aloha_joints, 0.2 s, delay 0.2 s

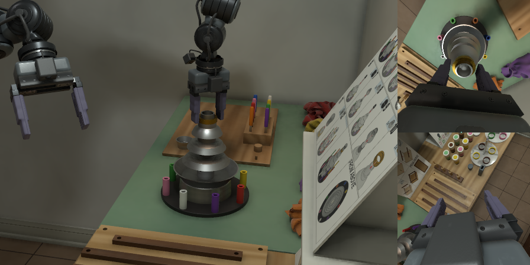R joints -18 58 -22 143 22 -88 61, 371 -335 1197, 56 -32 -77, -50 -87 0, 94. L joints 75 32 -103 102 -72 -16 125, 411 143 1072, 0 0 -100, 56 83 0, 60. Torso joints 771. Camera 1033 -952 1561, -47 79 -39, 86 52 2
[1.317, 0.562, -1.805, 1.786, -1.249, -0.286, 2.181, 0.63, -0.322, 1.008, -0.381, 2.504, 0.387, -1.533, 1.057, 1.00, 0.771]

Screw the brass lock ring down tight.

[1.281, 0.568, -1.757, 1.779, -1.280, -0.308, 2.677, 0.44, -0.321, 1.009, -0.383, 2.504, 0.385, -1.532, 1.060, 1.00, 0.771]
